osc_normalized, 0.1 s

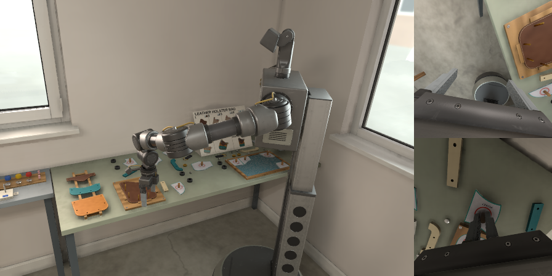R -67 -645 59, 0 -1 -100, -97 22 0, 11. L 577 258 132, 0 0 -100, 0 -100 0, 110. Base. Camera 157 1405 970, 13 -90 -41, -98 -17 5

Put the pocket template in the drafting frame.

[0.019, 0.067, 0.043, 0.003, -0.002, -0.193, 1.00, 0.000, 0.000, 0.000, 0.000, 0.000, 0.000, -1.00, 0.000, 0.000, 0.000]
